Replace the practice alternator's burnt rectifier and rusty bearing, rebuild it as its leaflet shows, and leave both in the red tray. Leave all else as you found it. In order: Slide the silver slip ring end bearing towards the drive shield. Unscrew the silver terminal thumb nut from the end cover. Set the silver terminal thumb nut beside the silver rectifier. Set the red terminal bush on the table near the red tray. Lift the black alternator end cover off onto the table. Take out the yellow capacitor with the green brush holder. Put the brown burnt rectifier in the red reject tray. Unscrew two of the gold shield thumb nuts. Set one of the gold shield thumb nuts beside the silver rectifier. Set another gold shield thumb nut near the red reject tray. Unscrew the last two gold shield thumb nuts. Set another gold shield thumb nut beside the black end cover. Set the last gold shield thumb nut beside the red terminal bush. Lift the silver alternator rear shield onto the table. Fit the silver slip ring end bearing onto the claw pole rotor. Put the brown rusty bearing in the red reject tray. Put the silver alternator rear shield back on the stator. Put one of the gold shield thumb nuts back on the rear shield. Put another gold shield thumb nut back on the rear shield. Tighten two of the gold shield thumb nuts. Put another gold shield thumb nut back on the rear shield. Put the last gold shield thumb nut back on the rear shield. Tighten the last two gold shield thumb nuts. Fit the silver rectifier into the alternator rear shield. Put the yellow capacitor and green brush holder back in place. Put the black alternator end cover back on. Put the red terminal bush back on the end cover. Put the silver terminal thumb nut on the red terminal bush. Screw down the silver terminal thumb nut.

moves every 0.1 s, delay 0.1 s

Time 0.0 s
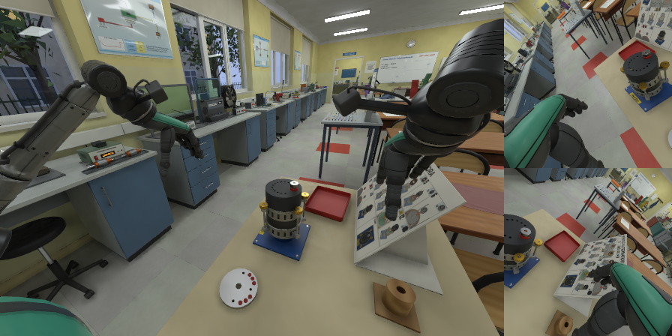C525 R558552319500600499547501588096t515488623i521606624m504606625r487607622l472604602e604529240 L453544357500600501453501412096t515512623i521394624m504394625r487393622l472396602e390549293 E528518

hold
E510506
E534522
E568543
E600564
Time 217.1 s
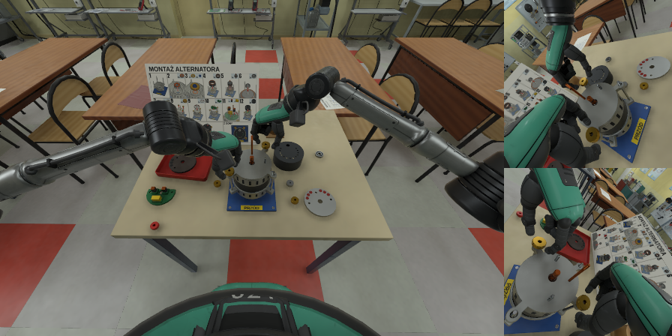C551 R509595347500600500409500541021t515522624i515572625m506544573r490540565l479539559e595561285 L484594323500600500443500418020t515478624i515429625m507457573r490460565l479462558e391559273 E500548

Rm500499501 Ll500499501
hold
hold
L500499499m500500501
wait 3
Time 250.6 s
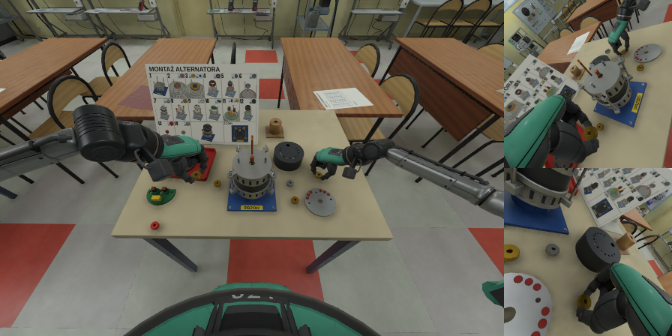C551 R560635347500600500429500571009t516530624i516562625m507545563r490543556l478542551e615563260 L461594317500600500439500421009t515469625i515435625m507455563r490457556l478459551e376547254 E500548

L457524488499503500500
L457525488499504500500r500500501
L456525489500504500500
L456524489500503500500
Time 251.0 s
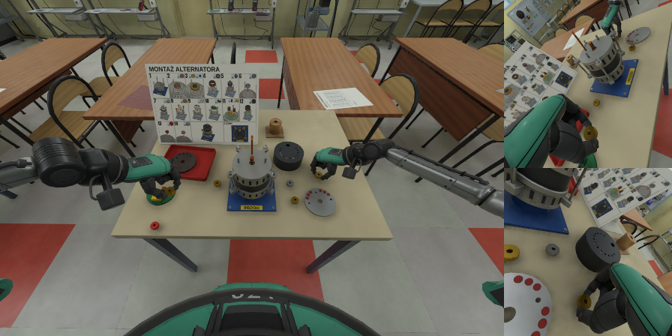C551 R560635347500600500429500571009t516530624i516563625m507545563r490543556l478542551e615563260 L442604312500600500435500424009t515469625i515435625m507455563r490457556l478459551e371535236 E500548

L456524488499503500500
L457525488499503500500e501487483
L457525489500503501500e501493486
L461525490500503501500
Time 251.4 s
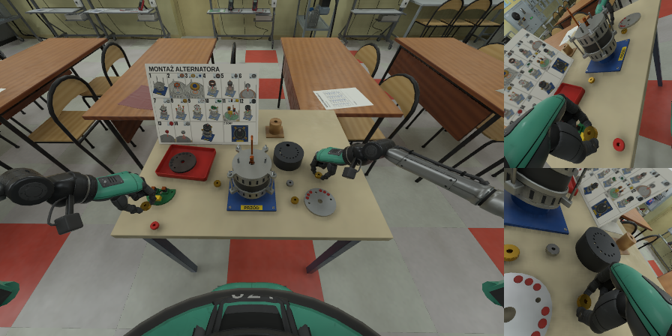C551 R560635347500600500429500571009t516530624i516563625m507545563r490543556l478542551e615563260 L423615307500600500432500427009t515469625i515435625m507455563r490457557l478459551e371526227 E500548

L467525491500503500500
L481528494
L492529498
L498523499500501501500t501491498i501509498
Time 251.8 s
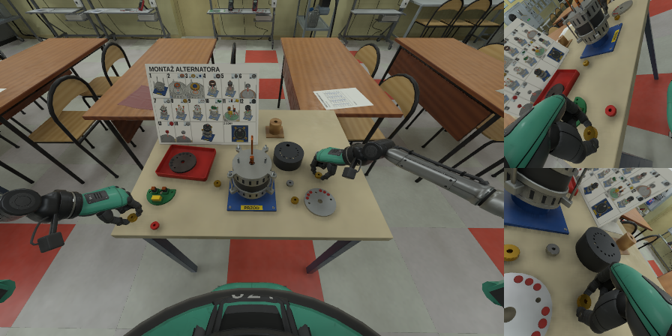C551 R560635347500600500429500571009t516530624i516563625m507545563r490543556l478542551e615563260 L412627304500600500429500429009t515469625i515435625m507455563r490457557l478459551e371527225 E500548

L500514500t502489497i502510497r500500499
L501509499t501491498i501509498m500500499
L501507500t501492498i501508498
L500504500m499500500
